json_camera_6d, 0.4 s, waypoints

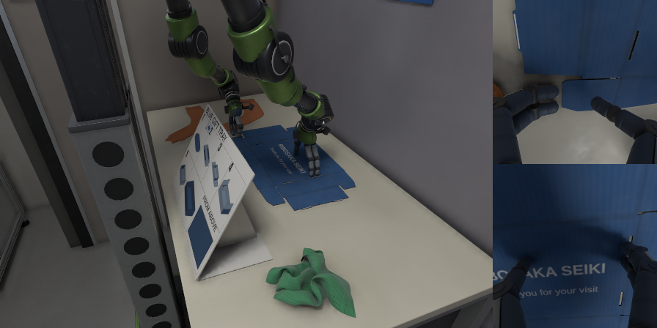R 207 -7 1142, 4 85 53, 30 50 -81, 126, tips 0 -72 145, 12 71 146, -12 72 145. L -35 -115 1339, 11 95 28, 26 25 -93, 39, tips 0 29 129, 12 -28 130, -12 -28 131. Base. Camera 625, -4 -85 -53
{"right": {"position": [0.207, -0.007, 1.142], "rotation": [0.952, -0.195, 0.235, 0.302, 0.495, -0.815], "gripper": 0.126, "thumb": [0.000, -0.072, 0.145], "index": [0.012, 0.071, 0.146], "middle": [-0.012, 0.072, 0.145]}, "left": {"position": [-0.035, -0.115, 1.339], "rotation": [0.958, -0.177, 0.225, 0.265, 0.247, -0.932], "gripper": 0.039, "thumb": [0.000, 0.029, 0.129], "index": [0.012, -0.028, 0.130], "middle": [-0.012, -0.028, 0.131]}, "base": [0.000, 0.000, 0.000]}

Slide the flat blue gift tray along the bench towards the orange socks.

{"right": {"position": [0.205, 0.001, 1.142], "rotation": [0.952, -0.191, 0.238, 0.303, 0.498, -0.813], "gripper": 0.124, "thumb": [0.000, -0.071, 0.145], "index": [0.012, 0.070, 0.147], "middle": [-0.012, 0.069, 0.147]}, "left": {"position": [-0.033, -0.111, 1.339], "rotation": [0.958, -0.176, 0.226, 0.265, 0.247, -0.932], "gripper": 0.039, "thumb": [0.000, 0.028, 0.129], "index": [0.012, -0.027, 0.130], "middle": [-0.012, -0.027, 0.130]}, "base": [0.000, 0.000, 0.000]}
